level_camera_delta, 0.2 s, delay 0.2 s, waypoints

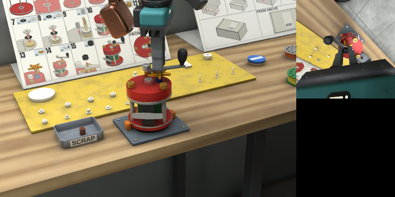R 10 369 890, 1 100 0, -20 0 -98, 17. Base. Camera 515, -1 45 89, 100 3 0

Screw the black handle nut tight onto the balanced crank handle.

R500500500500442501506 B500500500
